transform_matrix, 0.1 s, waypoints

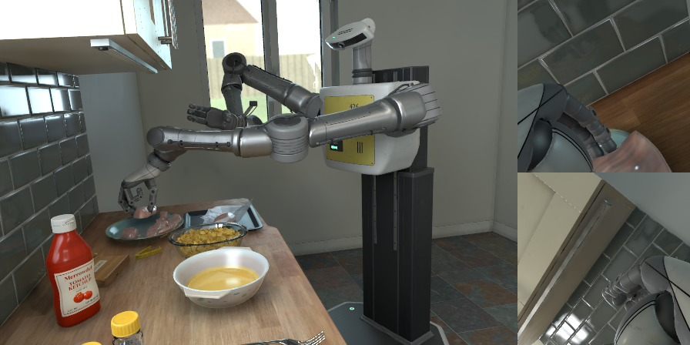R 504 -219 317, 63 77 11, 72 -63 28, 104, tips 9 -10 133, 25 112 135, 7 113 135, -11 113 131. L 755 -226 60, 0 -15 -99, -93 35 -5, 31, tips 14 -24 134, 25 -70 135, 7 -71 136, -11 -47 60. Camera 1036 889 370, -52 -83 -20, -84 54 -6
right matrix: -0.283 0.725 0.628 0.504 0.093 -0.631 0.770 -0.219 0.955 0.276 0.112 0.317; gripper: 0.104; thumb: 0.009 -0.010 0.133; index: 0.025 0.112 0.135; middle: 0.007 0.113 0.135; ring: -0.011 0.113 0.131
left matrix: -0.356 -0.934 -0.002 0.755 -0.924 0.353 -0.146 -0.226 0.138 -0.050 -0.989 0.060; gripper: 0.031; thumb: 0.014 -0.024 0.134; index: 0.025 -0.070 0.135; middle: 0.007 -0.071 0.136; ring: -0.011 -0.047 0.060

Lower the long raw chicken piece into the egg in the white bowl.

right matrix: -0.284 0.725 0.628 0.504 0.094 -0.631 0.770 -0.219 0.954 0.278 0.111 0.317
left matrix: -0.357 -0.934 -0.003 0.755 -0.924 0.353 -0.147 -0.226 0.138 -0.050 -0.989 0.060; gripper: 0.015; thumb: 0.016 -0.043 0.130; index: 0.024 -0.060 0.133; middle: 0.007 -0.061 0.132; ring: -0.011 -0.046 0.061
